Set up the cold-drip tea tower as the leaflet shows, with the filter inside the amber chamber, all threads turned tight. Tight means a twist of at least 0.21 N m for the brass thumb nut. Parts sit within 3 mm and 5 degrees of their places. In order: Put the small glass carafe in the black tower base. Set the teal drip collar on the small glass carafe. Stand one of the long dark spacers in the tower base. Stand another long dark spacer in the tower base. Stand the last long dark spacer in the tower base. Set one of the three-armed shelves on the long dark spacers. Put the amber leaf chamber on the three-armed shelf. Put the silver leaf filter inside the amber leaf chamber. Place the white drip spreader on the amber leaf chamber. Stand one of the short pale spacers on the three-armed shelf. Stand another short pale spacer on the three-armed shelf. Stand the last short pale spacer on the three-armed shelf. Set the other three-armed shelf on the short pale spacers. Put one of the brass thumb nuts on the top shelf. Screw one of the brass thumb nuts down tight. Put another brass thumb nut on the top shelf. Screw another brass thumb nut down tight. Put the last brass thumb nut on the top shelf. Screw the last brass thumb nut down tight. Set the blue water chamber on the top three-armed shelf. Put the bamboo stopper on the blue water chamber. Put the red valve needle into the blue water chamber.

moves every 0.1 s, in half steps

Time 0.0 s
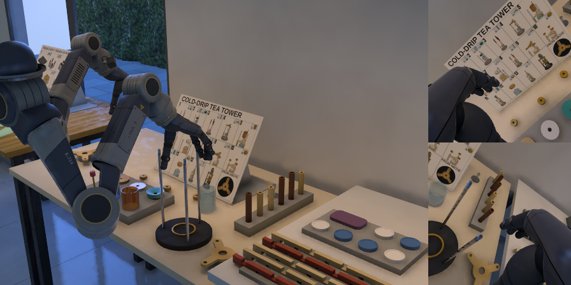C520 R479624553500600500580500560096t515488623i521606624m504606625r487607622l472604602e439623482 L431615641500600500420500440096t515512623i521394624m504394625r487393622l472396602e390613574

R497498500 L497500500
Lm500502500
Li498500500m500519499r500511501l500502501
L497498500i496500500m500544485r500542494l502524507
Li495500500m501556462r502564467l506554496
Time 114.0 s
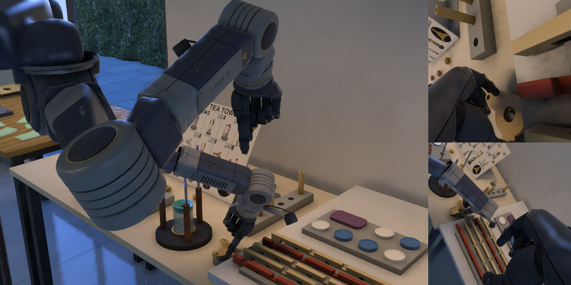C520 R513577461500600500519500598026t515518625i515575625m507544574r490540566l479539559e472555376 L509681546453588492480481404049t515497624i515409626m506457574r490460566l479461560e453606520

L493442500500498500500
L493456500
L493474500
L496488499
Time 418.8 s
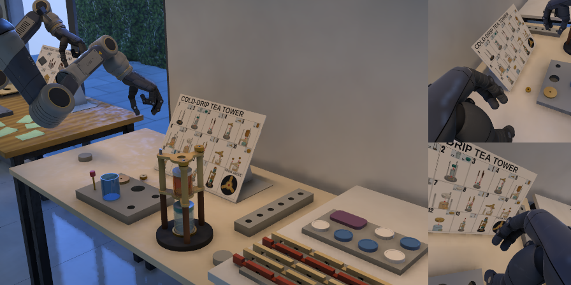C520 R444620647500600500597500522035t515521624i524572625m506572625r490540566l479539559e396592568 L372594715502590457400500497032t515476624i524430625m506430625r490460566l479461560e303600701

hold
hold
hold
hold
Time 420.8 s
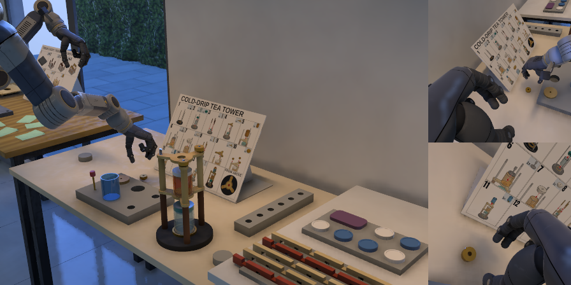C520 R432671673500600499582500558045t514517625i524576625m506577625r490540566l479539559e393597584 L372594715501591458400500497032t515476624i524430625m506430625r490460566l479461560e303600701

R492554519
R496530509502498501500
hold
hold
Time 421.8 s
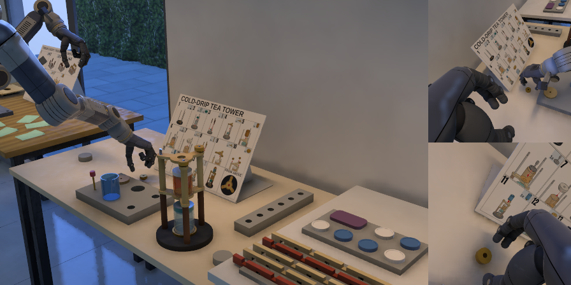C520 R431679675500600500580500560045t514517625i524576625m506577625r490540566l479539559e392597588 L372594715501590457400500497032t515476624i524430625m506430625r490460566l479461560e303600701

R498496499
hold
hold
hold
R504514505
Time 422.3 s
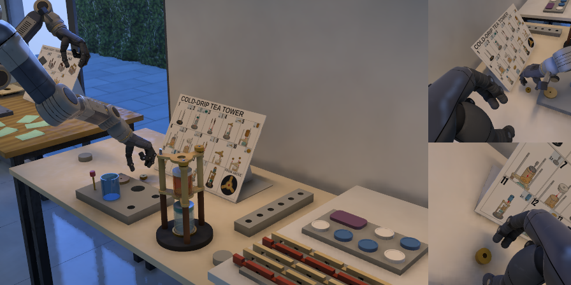C520 R431679676500600500580500560045t514517625i524576625m506577625r490540566l479539559e392597588 L372594715501591458400500497032t515476624i524430625m506430625r490460566l479461560e303600701

R507530510
R507536507
R505534503
R502528501
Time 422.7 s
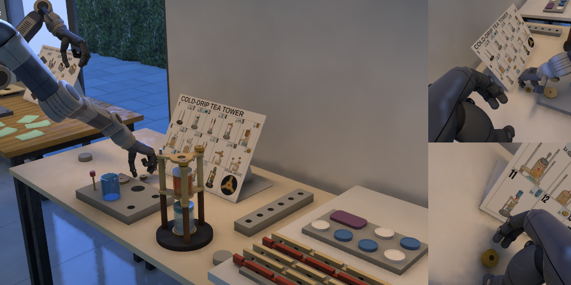C520 R433686677500600500580500560045t514517625i524576625m506577625r490540566l479539559e392596595 L372594715501591458400500497032t515476624i524430625m506430625r490460566l479461560e303600701

R498520499
hold
R497502498
hold
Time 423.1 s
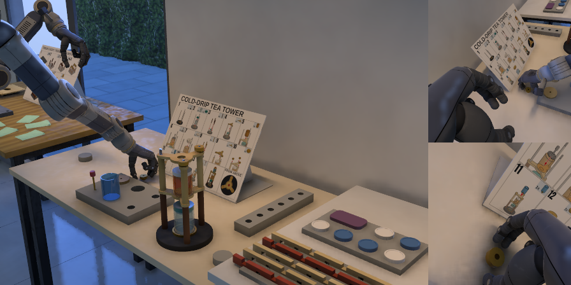C520 R433689677500600500580500560045t514517625i524576625m506577625r490540566l479539559e392596598 L372594715501591458400500497032t515476624i524430625m506430625r490460566l479461560e303600701

hold
Rt501506500i500496500m500496500
Rt501514500i500488500m500488500
R500498497t500514500m500488500
Rt500513500i500488500m500488500
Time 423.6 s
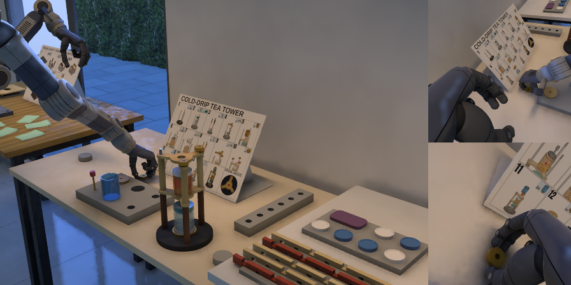C520 R433689677500600500580500560025t515527625i524567625m506567626r490540566l479539559e391596597 L372594715501590457400500497032t515476624i524430625m506430625r490460566l479461560e303600701

Rt500502499i500499500m500499499
Rt501506497i499498499m500498498r500500499l500501499
Rt501512495i499496498m500495497r500500497l500500497
Rt501514496i499494498
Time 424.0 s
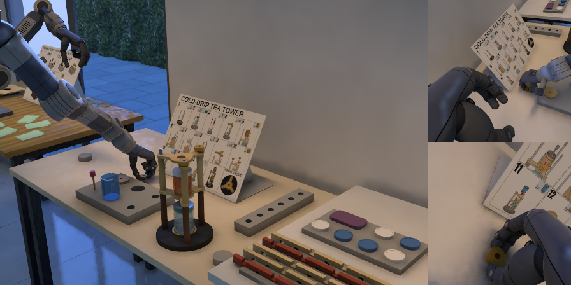C520 R433689677500600500580500560021t515530624i524565625m506566625r490540565l479539558e392596597 L372594715501591457400500497032t515476624i524430625m506430625r490460566l479461560e303600701

Rm500493498r500500497l501500497
R498498499t501512497r500500497l501501497
hold
Rr500500497l500500498
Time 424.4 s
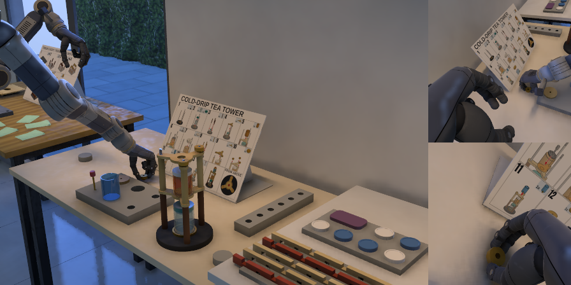C520 R433689677500600500580500560020t515531624i524565625m507566625r491540561l479540554e391596598 L372594715501591457400500497032t515476624i524430625m506430625r490460566l479461560e303600701

Rr500500497l500500498
R500494497
R500470493
R502446487500498500500r499501498l500501499
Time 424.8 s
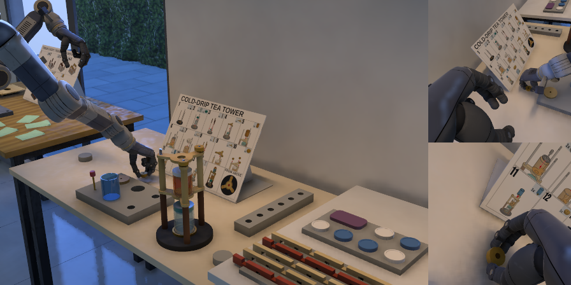C520 R433685677500600500580500560020t515531624i524565625m507566625r491540558l479540553e392596595 L372594715501590457400500497032t515476624i524430625m506430625r490460566l479461560e303600701

R509428467500496500500e516498433
R517420446500494500500
R523426426500494500500r500501499l500501499
R526436415499494502500
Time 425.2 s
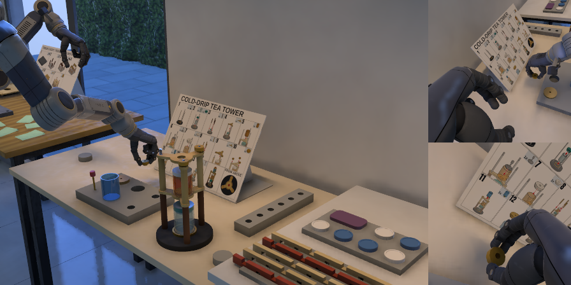C520 R437669664501600501578499563020t515531624i524565625m507566625r490541557l478541551e393596577 L372594715501590457400500497032t515476624i524430625m506430625r490460566l479461560e303600701

R528440412499494502500e503482416
R529442410499494502500r500502499e508472417
R529444410499494502500e508464420
R529444410500492500500e509458423
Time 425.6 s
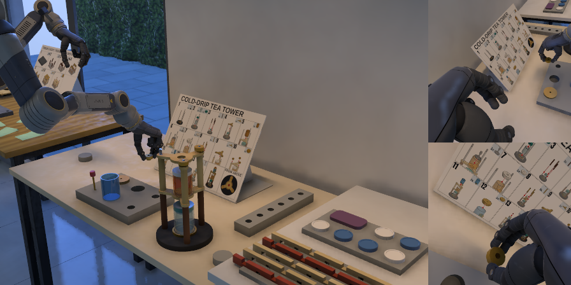C520 R444656646500600501574499567020t515531624i524565625m507566625r490543556l478542551e392591559 L372594715501590457400500497032t515476624i524430625m506430625r490460566l479461560e303600701

R528444409500492500500e509450423
R528444409499492502500
R529442410499494502500
R529442410499494502500
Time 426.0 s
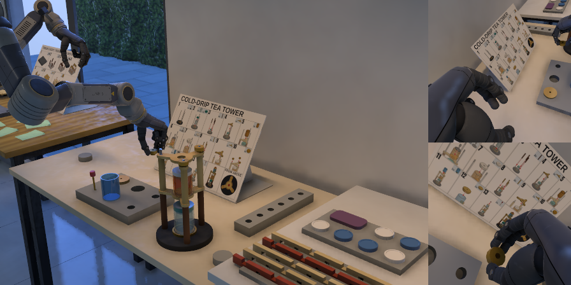C520 R450644626500600500571500571020t515531624i524565625m507566625r490543556l478542551e393580542 L372594715501591457400500497032t515476624i524430625m506430625r490460566l479461560e303600701

R529442410500492500500
R528442412500492500500
R528442412499494502500e493434451
R528442412499494502500e489442457
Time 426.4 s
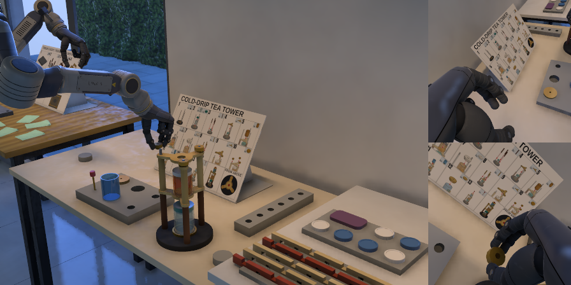C520 R457632607500600500567500574020t515531624i524565625m507566625r490543556l478542551e391566529 L372594715501591458400500497032t515476624i524430625m506430625r490460566l479461560e303600701

R528442412500494500500e482452463
R527444414500494500500
R524452421
R519464432500496500500
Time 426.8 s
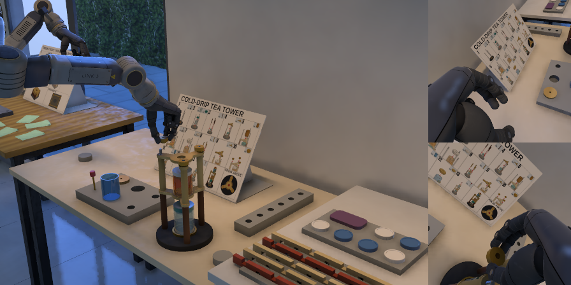C520 R463621589500600500564500577020t515531624i524565625m507566625r490543556l478542551e386558522 L372594715501591458400500497032t515476624i524430625m506430625r490460566l479461560e303600701

R514486449
R510504465
R504506483
hold
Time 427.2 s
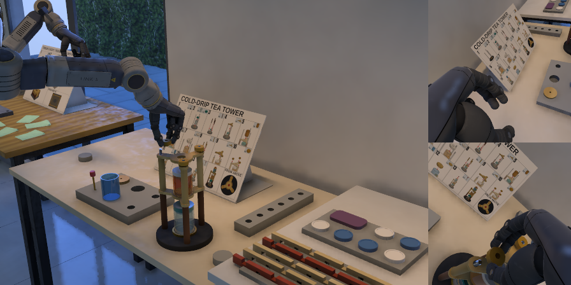C520 R465621582500600500563500577020t515531624i524565625m507566625r490543556l478542551e384559521 L372594715501591458400500497032t515476624i524430625m506430625r490460566l479461560e303600701

hold
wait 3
R494498501
hold
R497498500
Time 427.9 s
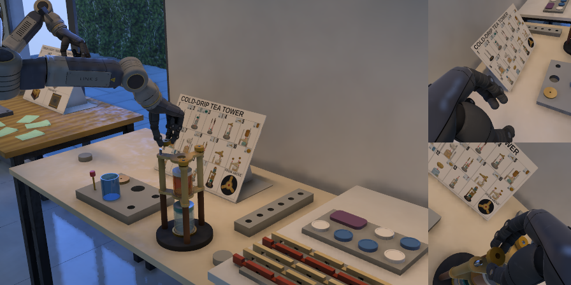C520 R465621582500600500563500577020t515531624i524565625m507566625r490543556l478542551e384559521 L372594715501591458400500497032t515476624i524430625m506430625r490460566l479461560e303600701

hold
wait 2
R493498500
R488500499
R486500500501500498500
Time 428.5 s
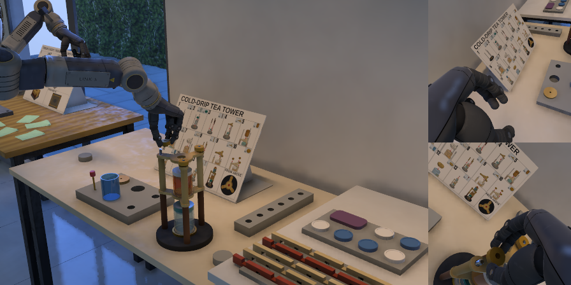C520 R464622582500600500563500577020t515531624i524565625m507566625r490543556l478542551e383559521 L372594715501591458400500497032t515476624i524430625m506430625r490460566l479461560e303600701

R486500500
R486500500501500498500e493496495
R486502500
R488504499
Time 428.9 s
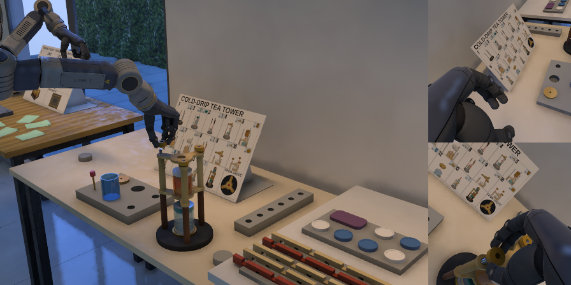C520 R462622582501600501563499577020t515531624i524565625m507566625r490543556l478542551e381559520 L372594715501591458400500497032t515476624i524430625m506430625r490460566l479461560e303600701

R493506500t501511497i499494498m499492497
R496506499
R496508499
R497508500
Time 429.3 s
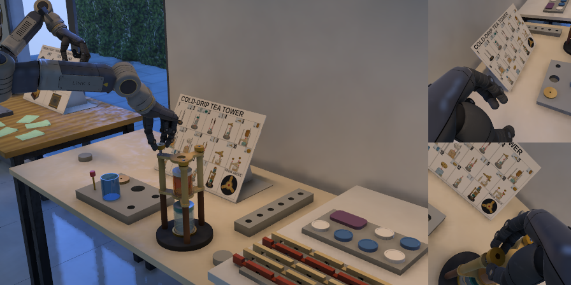C520 R461624582501600501563499577020t515530624i524564625m506565625r490543556l478542551e380561520 L372594715501591458400500497032t515476624i524430625m506430625r490460566l479461560e303600701

R497508500
R497508500
R497508500
R497504500
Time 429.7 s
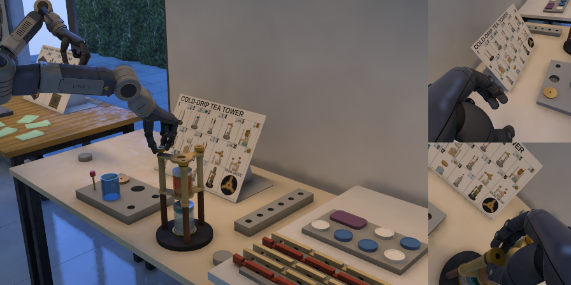C520 R461626582501600501563499577020t516530624i524565625m506565625r490543556l478542551e380562521 L372594715501591458400500497032t515476624i524430625m506430625r490460566l479461560e303600701

hold
hold
R497500500498508499500
R497500500497518500500
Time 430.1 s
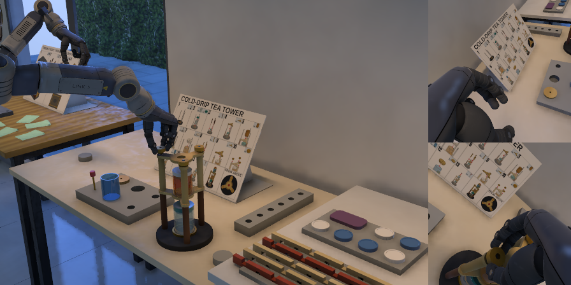C520 R461626582501600500567499575019t515530624i524564625m506565625r490543556l478542551e380562520 L372594715501591458400500497032t515476624i524430625m506430625r490460566l479461560e303600701

R498500499499538502500
R498500499500558503500e490506497
R496500499500566500500t500512497m500494498
R496502499500572500500
